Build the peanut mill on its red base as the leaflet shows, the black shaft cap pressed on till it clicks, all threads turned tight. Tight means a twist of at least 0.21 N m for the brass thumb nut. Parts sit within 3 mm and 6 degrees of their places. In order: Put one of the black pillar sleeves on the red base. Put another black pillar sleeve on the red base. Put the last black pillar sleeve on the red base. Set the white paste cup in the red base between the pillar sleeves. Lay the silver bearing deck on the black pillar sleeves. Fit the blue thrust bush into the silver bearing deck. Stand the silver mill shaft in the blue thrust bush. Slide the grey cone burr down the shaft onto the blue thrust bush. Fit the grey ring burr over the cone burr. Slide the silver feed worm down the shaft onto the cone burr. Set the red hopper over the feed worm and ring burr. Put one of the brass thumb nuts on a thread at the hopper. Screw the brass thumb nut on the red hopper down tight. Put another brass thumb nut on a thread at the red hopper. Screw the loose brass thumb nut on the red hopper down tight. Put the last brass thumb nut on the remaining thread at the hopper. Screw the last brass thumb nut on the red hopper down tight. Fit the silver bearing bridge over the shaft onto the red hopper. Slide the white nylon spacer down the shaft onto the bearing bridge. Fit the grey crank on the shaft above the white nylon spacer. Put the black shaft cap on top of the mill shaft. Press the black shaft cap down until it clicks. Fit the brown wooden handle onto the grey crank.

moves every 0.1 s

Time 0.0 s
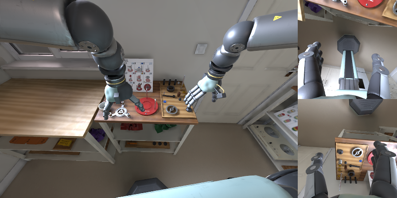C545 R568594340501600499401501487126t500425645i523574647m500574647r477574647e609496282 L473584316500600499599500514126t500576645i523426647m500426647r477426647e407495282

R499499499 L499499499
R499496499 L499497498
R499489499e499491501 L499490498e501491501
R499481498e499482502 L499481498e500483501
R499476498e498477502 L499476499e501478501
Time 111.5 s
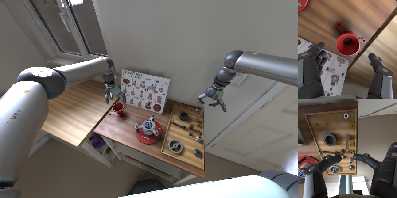C545 R595624359500600500594500466026t500477629i523603629m500521631r477603629e624536294 L436639380500600500400500490114t500566645i523435647m500435647r477435647e419545310

R500512498
R500519498
R499523498
R499525498
R499523499
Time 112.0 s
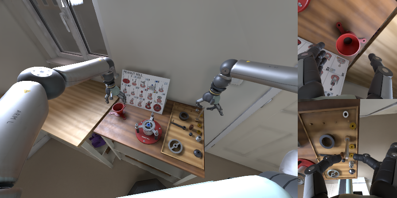C545 R595635359500600500594500466026t500477629i523603629m500521631r477603629e624540295 L436639380500600500400500490114t500566645i523435647m500435647r477435647e419545310

R499517499
R500510498
R500504498
R499500499
hold
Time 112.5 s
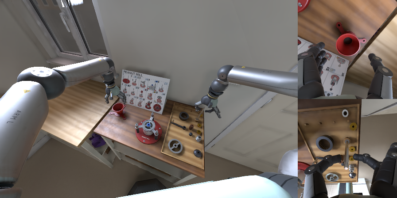C545 R595641359500600500594500466026t500477629i523603629m500521631r477603629e624542296 L436639380500600500400500490114t500566645i523435647m500435647r477435647e419545310

Rt500501500m500498500
Rt500505500m500495500
Rm500495500
Rm500495500
Rt500503500m500495500
Rt500503500m500495500
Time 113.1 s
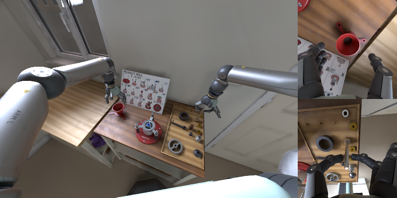C545 R595641359500600500594500466016t500481629i523603629m500515631r477603629e624542296 L436639380500600500400500490114t500566645i523435647m500435647r477435647e419545310

Rt500503500m500495500
Rt500504500m500495500
Rt500504500m500495500
Rt500505500m500495500
Rt500501498m500497498
Rt500504496i500498502m500492494r500496503
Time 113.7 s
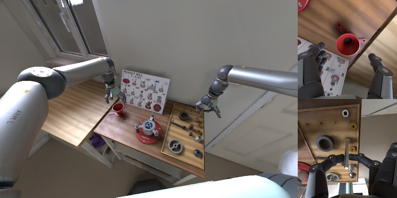C545 R595640359500600500594500466006t500485630i523603629m500509632r477603629e624542296 L436639380500600500400500490114t500566645i523435647m500435647r477435647e419545310

Rt500507494i500494505m500486490r500494505
Rt500509494i500492506m500486490r500494505
Rt500509495i500493506m500485491r500494505
Ri500494505r500494505
Ri500493505r500493505
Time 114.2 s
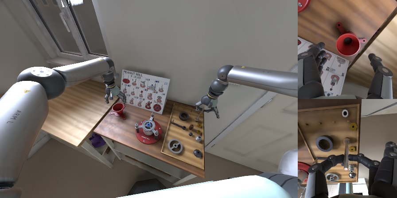C545 R595641359500600500594499466005t500486628i523595636m500508630r477595635e624542296 L436639380500600500400500490114t500566645i523435647m500435647r477435647e419545310

Rr500493504
Rr500493504
R499497498i500496502r500493504
R499492498i500496503r500493504
R498486499i500495503r500493504
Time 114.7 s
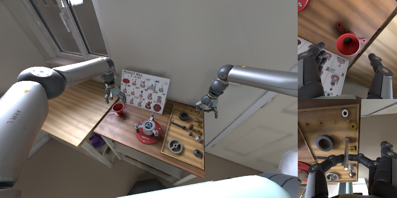C545 R595639359501600500594499466005t500486628i523587641m500508630r477585641e624542296 L436639380500600500400500490114t500566645i523435647m500435647r477435647e419545310

R494483498r500493503
R488482496i500501499
R474483493i500500499r500497502e492491507
R461486490i500499500r500499501e487489512
R453488489500501499500
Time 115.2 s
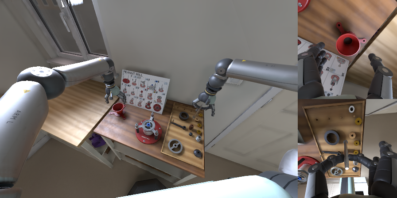C545 R584631357501600500594499466004t500486628i523584642m500508630r477578645e622537297 L436639380500600500400500490114t500566645i523435647m500435647r477435647e419545310

R449487488i500495502
R448487487499500500500e478487519
R450487487e472481520
R450486487499500500500e471484520
R450486487e469488520
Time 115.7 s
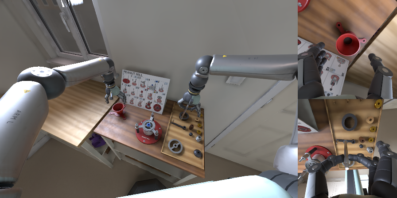C545 R558625351502600499594498465004t500486628i523579644m500508630r477578645e610530306 L436639380500600500400500490114t500566645i523435647m500435647r477435647e419545310

R449487488e466484519
R450487488500500499500e462480517
R450486488e461484516
R450487487499500500500e462489515
R450486488499500500500e460490514
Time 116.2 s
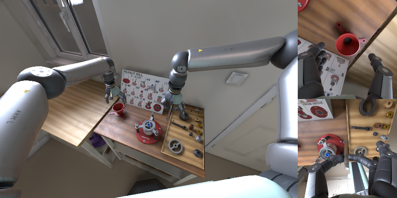C545 R530618345504600499594496465004t500486628i523579644m500508630r477578645e591521315 L436639380500600500400500490114t500566645i523435647m500435647r477435647e419545310

R451487488e455484510
R451488488e454484507
R453489489500500500500e457491506
R459495489
R467501491500501500500
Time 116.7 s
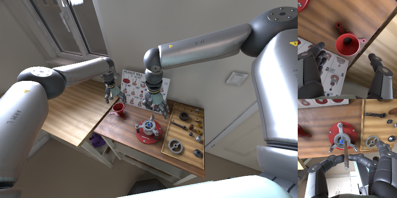C545 R505613339505600499594495465004t500486628i523579644m500508630r477578645e569515319 L436639380500600500400500490114t500566645i523435647m500435647r477435647e420545310

R482506495
R495508498500500500500
R501505499
R502501499
hold
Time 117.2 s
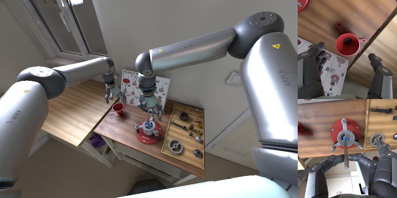C545 R500616338505600499593495464004t500486628i523579644m500508630r477578645e563517320 L436639380500600500400500490114t500566645i523435647m500435647r477435647e419545310

hold
hold
hold
R501500499
R502500499
hold
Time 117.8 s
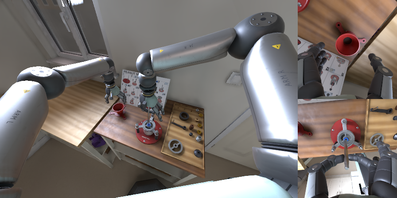C545 R500616338505600499593495464004t500486628i523579644m500508630r477578645e564517320 L436639380500600500400500490114t500566645i523435647m500435647r477435647e420545310

hold
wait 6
R501502499499500499500
R501506499499499499500
R500508499
R500507499
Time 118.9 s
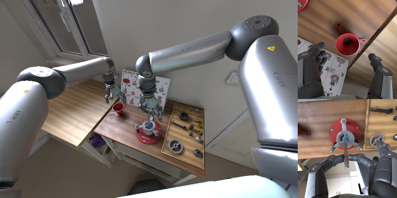C545 R500619338506600498594494465004t500486628i523579644m500508630r477578645e563518321 L436639380500600500400500490114t500566645i523435647m500435647r477435647e420545310

R501505498
R501505498
hold
hold
hold
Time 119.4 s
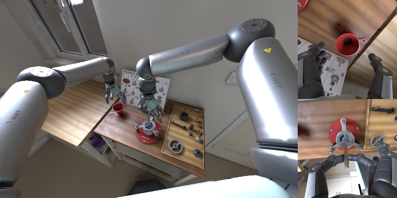C545 R500621338506600498594494465004t500486628i523579644m500508630r477578645e563520322 L436639380500600500400500490114t500566645i523435647m500435647r477435647e420545310

R500502499
R501505499
R501506498
R501505498
hold
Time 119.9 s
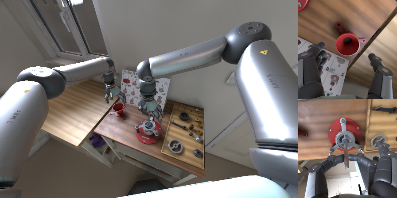C545 R501624338506600498594494465004t500486628i523579644m500508630r477578645e562521322 L436639380500600500400500490114t500566645i523435647m500435647r477435647e420545310

hold
R500499499
hold
Rt500506497i500499501m500488492
Rt500502499i500499500m500496498
Rt500499500i500500499m500500501
Ri500501500m500501500
Rt500499500i500501500
Rt500499500m500501499
Rt500497499m500503499
Rt500493499i500507496m500509499r500508496
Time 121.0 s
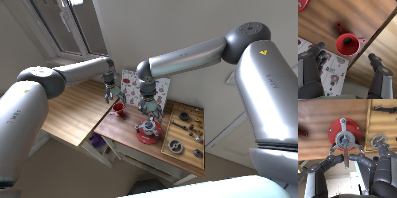C545 R501624338506600498594494465009t500483629i523579644m500511631r477578645e562522322 L436639380500600500400500490114t500566645i523435647m500435647r477435647e420545310

Rt500490500i500514492m500512499r500514492
Rt500493500i500516490m500509500r500517490
Rt500497501i500516489r500513491
Rt500501501r500512491
Ri500507495r500508493
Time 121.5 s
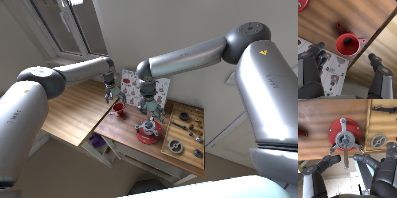C545 R501624338506600498594494465027t500476629i523598633m500521630r477596634e562522322 L436639380500600500400500490114t500566645i523435647m500435647r477435647e420545310

Ri500504497r500506495
hold
Ri500501499r500502499
hold
R500498499
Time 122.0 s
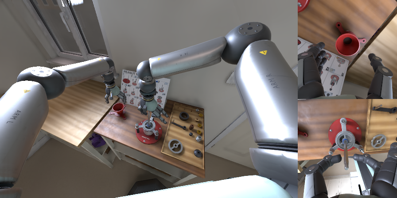C545 R501624338506600498594494465026t500477629i523602630m500521630r477603629e562522322 L436639380500600500400500490114t500566645i523435647m500435647r477435647e420545310

R500491499
R501481498
R503466498
R507456497500501499500t500499500e505471486
R521463494500504499500e517473484
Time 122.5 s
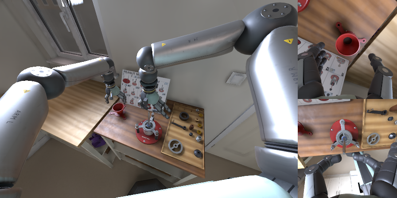C545 R503609337506600498593494464026t500477629i523602629m500521630r477603629e565513318 L436639380500600500400500490114t500566645i523435647m500435647r477435647e420545310

R537478492500508499500t500498500m500502501e533485487
R547498491499509500500e541500491
R550512491499509500500m500502500
R550519490499510499500
R549519489499510499500t500499500
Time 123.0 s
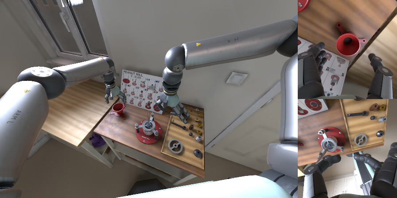C545 R528611333506600496585492448030t500476629i523602629m500523631r477603629e587513312 L436639380500600500400500490114t500566645i523435647m500435647r477435647e419545310

R549519489500510499500m500501500
R548519489500510499500t500498500m500501500
R548519488500510499500t500498500m500502500e538516483
R548520488500510499500e536517481
R546522486500511499500t500498500m500502500e534520480
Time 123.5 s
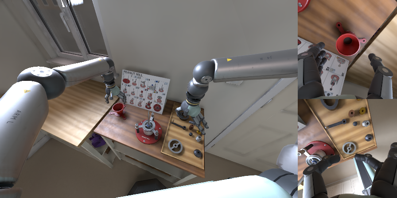C545 R555623328506600495574492433033t500474629i523602629m500525631r477603629e610522303 L436639380500600500400500490114t500566645i523435647m500435647r477435647e419545310

R543526482499513499500e533523479
R537529478499515500500t500497500m500503500e530525478
R531531474499516499500t500499500m500501500
R523534469499517499500t500496500m500503500
R517536465500518499500t500499500m500501500e519532483
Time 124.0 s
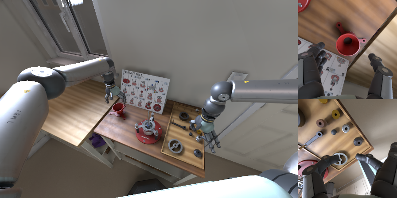C545 R573641314505599491551490415038t500471629i523602629m500528631r477603629e627536291 L436639380500600500400500490114t500566645i523435647m500435647r477435647e419545310

R512536465500518499500t500496500m500504500e516535484
R509536466499517499500t500499500m500501500e513534485
R507534471499515500500t500496500m500503500e510529486
R505530479500511500500e507522491
R502522488500506500500e502515497 Le504501501
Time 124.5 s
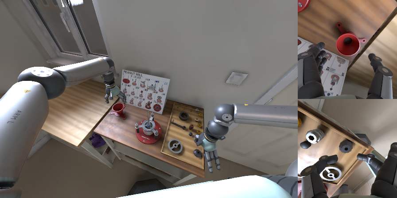C545 R577659299503599489527488404045t500468629i523602629m500531631r477603629e634552282 L436639380500600500400500490114t500566645i523435647m500435647r477435647e419545310

R500514495e499509501
R499506499e498503503
Re498500503
hold
hold
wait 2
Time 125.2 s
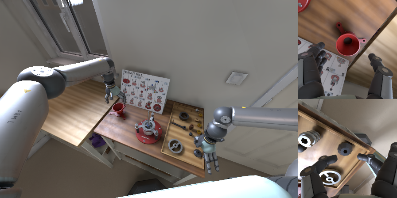C545 R577662299503599489526488404046t500467629i523602629m500531631r477603629e634555282 L436639380500600500400500490114t500566645i523435647m500435647r477435647e419545310

hold
R498498499
hold
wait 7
R499504500
R500509500500501500500
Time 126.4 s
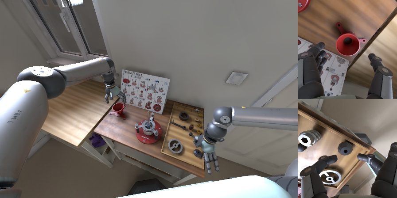C545 R577662299503599489526489404046t500467629i523602629m500531631r477603629e634555283 L436639380500600500400500490114t500566645i523435647m500435647r477435647e419545310

R500513500e497508504
R500514500e497510504
R500511499e496508504
R499507499e498505503
R499503499501501500500
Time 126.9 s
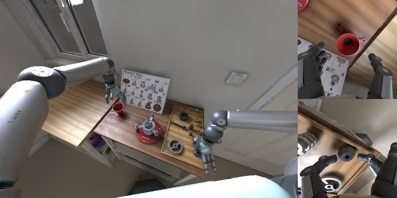C545 R577669299503599489526488404046t500467629i523602629m500531631r477603629e633559284 L436639380500600500400500490114t500566645i523435647m500435647r477435647e419545310

hold
hold
Rt500501500m500498500
Rt500504500m500495500
Rt500507500
Rt500507500m500495500
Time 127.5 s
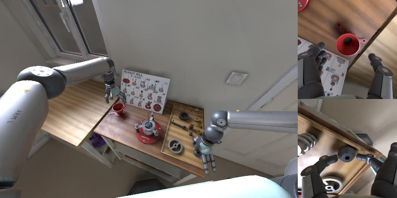C545 R577669299503599489525489404040t500469629i523602629m500528631r477603629e633559284 L436639380500600500400500490114t500566645i523435647m500435647r477435647e419545310

Rm500495500
Rt500499500m500499500
Rt500500499i500498502m500497498r500499501
Rt500501499i500494505m500497498r500496503
Rt500504499m500494498r500494505
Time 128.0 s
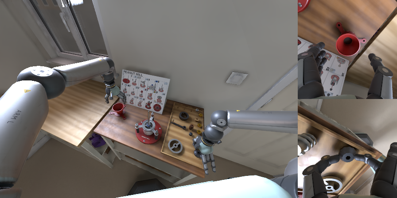C545 R577669299503599489525489404033t500473628i523601631m500523629r477601630e633559284 L436639380500600500400500490114t500566645i523435647m500435647r477435647e419545310

Ri500494505m500496499r500494505
Ri500494505m500496499r500494505
Ri500494504m500496499r500494504
Ri500497502r500497502
R497500498t500503499i500500499m500495499
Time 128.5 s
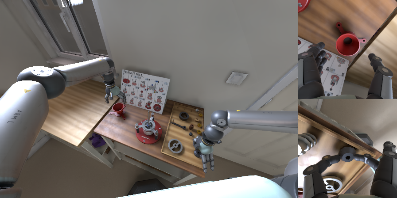C545 R577669300503599489525489404031t500474628i523592638m500523629r477592637e633559284 L436639380500600500400500490114t500566645i523435647m500435647r477435647e419545310

R493500497i500498501r500497502
R490500497
R489500497
R489500496
R491500496t500502500i500499501m500496499
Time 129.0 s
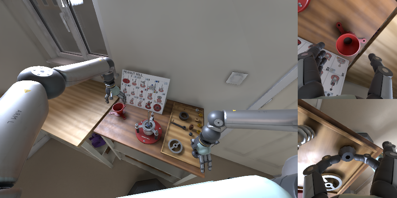C545 R573669299503599489525489404030t500475628i523590639m500522629r477590639e631559287 L436639380500600500400500490114t500566645i523435647m500435647r477435647e419545310

Rt500501500i500501500m500499500
Rt500499500m500501500r500501500
hold
R499500499t500498500m500502500
Rt500498500i500501499m500502500r500500499
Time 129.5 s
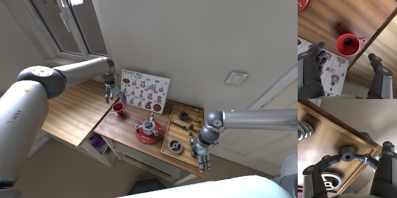C545 R572669298503599489525489404031t500474628i523591639m500523630r477591639e630559288 L436639380500600500400500490114t500566645i523435647m500435647r477435647e419545310

Rt500496500i500499500m500504500r500502498
Rt500493501i500505496m500507501r500507494
Rt500494501i500508494r500510493
Ri500510493m500505501r500509493
Ri500507494r500505496
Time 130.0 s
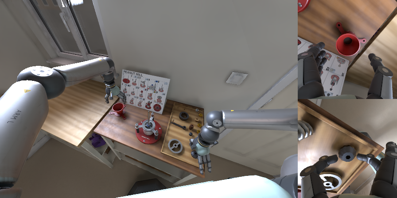C545 R572669298503599489525489404044t500468629i523598633m500530630r477596635e630559288 L436639380500600500400500490114t500566645i523435647m500435647r477435647e419545310

Ri500504496r500506495
Ri500503497r500506495
Ri500502498
hold
hold
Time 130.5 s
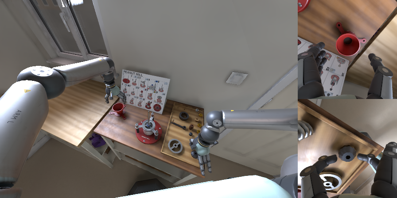C545 R572669298503599489525489404047t500467629i523598634m500531631r477602630e630559288 L436639380500600500400500490114t500566645i523435647m500435647r477435647e419545310

R499494499
R499487499t500499501i500505495m500502501
R499480498503499500500
R499477498506498501500t500498502m500502502
R499484498507498502500t500498502m500502502
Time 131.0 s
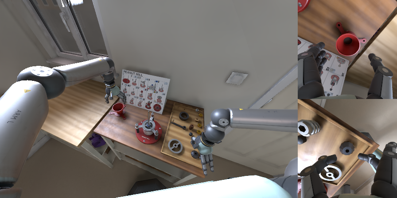C545 R572661298502600495527495404050t500465630i523598633m500533632r477602629e633557284 L436639380500600500400500490114t500566645i523435647m500435647r477435647e419545310

R499494498507498502500
hold
R499499499
hold
hold
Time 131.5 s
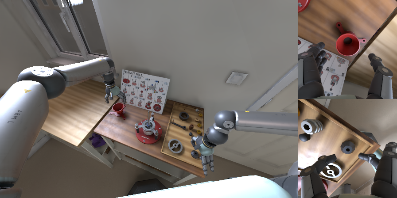C545 R572660298500600500528500404052t500464631i523598633m500534633r477602629e635557280 L436639380500600500400500490114t500566645i523435647m500435647r477435647e419545310

hold
hold
hold
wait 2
R501506499
R502513498
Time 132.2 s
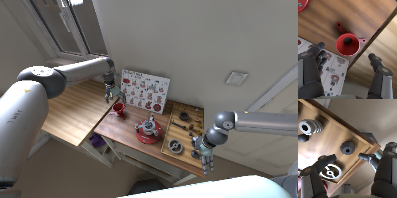C545 R572662298500600500528500404052t500464631i523598633m500534633r477602629e635557280 L436639380500600500400500490114t500566645i523435647m500435647r477435647e419545310

R501519498
R500522499
R500518499501499500500
R500512499t500503498m500498498
R499506499t500506497m500494497
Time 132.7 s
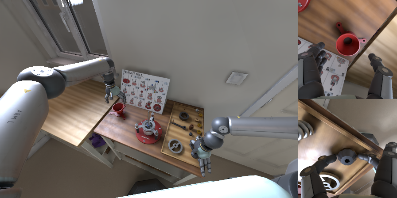C545 R573672298500600500529500404050t500465631i523598633m500533632r477602629e634561282 L436639380500600500400500490114t500566645i523435647m500435647r477435647e419545310

Rt500510498m500491498
Rt500511499m500489499
Rt500497501
Rt500503499i500503497m500488495r500499501
Rt500511495i500501499m500476487r500496503
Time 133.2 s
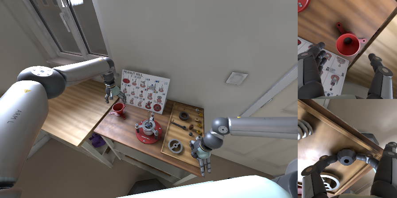C545 R573672298500600500529500404041t500468630i523597634m500526631r477602630e634561282 L436639380500600500400500490114t500566645i523435647m500435647r477435647e419545310

Rt500520491i500497502m500471481r500493506
Ri500496503m500473484r500493505
Rt500523488i500496503m500470483r500494505
R499495499t500522489i500498502r500494505
R499491499i500499501r500493504
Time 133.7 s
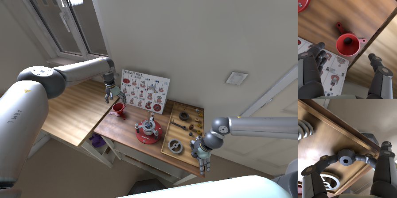C545 R573671298500600500529500404039t500469630i523590640m500525630r477593637e634561281 L436639380500600500400500490114t500566645i523435647m500435647r477435647e419545310

R497484500r500494504
R493477501500501500500t500522488r500495503
R482470507500503500500r500493504
R472465513499504500500r500495503
R465465517499504500500
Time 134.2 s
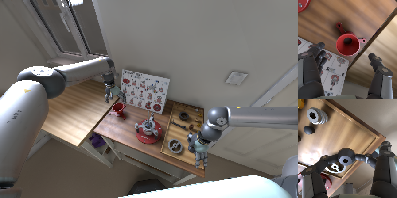C545 R564657303500600500525500403038t500469630i523589640m500525630r477584643e631557288 L436639381500600500400500490114t500566645i523435647m500435647r477435647e419545310

R462467518500505500500r500497501
R461468518500505500500e467479540 Le504501501
R462468517499505500500e464468538
R462467517500505500500m500470483r500497501e462462533
R462467518500505500500e462463527
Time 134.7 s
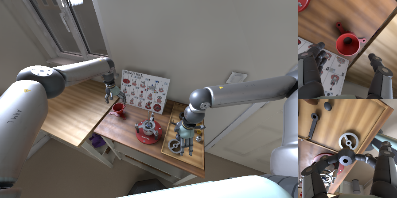C545 R543640313500600500515500401038t500469630i523589640m500525630r477580644e613544307 L436639380500600500400500490114t500566645i523435647m500435647r477435647e419544310

R462468519500505500500e462469522
R462468519500505501500e463466515
R462469518500505501500e465469512
R463468518500505500500e466476511
R463468518500505500500e465473507
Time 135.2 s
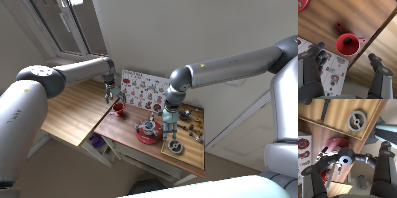C545 R523622324500600500505500400038t500469630i523589640m500525630r477579644e593526316 L436639380500600500400500490114t500566645i523435647m500435647r477435647e420544310

R463468519500506501500e464471503
R462468519500506500500e465476503
R462468519500505500500e464482503
R463470519501505500500e464485502
R464475518501505501500e462481498
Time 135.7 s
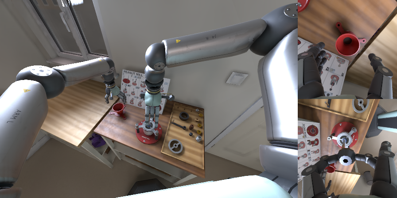C545 R502606334499600500494500400038t500469630i523589640m500525630r477579644e574513317 L436639380500600500400500490114t500566645i523435647m500435647r477435647e420544310

R470492515500504501500e466489500
R479508511501503500500
R489515505
R498511501
R502506498500500501500
